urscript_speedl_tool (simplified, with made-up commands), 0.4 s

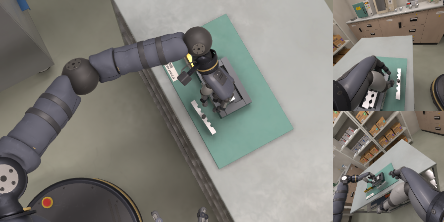R 26 1066 -63, -13 32 94, 96 26 5, 96, tips 15 -12 123, 21 106 124, 4 106 125, -13 107 122, -28 104 102. L 119 1212 225, -19 92 -35, -87 1 49, 7, tips 15 -31 124, 16 -63 125, 7 -44 74, -10 -41 66, -22 -39 60. Camera 1327, 0 99 17, 100 0 0

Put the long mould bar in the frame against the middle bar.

right: speedl(in_tool([0.000, 0.000, 0.000, 0.00, 0.00, 0.00]), a=5)
right: rq_move(0)
right: set_thumb([0.000, 0.000, 0.000])
right: set_index([0.000, 0.000, 0.000])
right: set_middle([0.000, 0.000, 0.000])
right: set_ring([0.000, 0.000, 0.000])
right: set_little([0.000, 0.000, 0.000])
left: speedl(in_tool([0.010, -0.001, 0.013, -0.18, -0.04, 0.40]), a=5)
left: rq_move(235)
left: set_thumb([0.000, 0.000, 0.000])
left: set_index([0.000, 0.000, 0.000])
left: set_middle([0.000, 0.000, 0.000])
left: set_ring([0.000, 0.000, 0.000])
left: set_little([0.000, 0.000, 0.000])
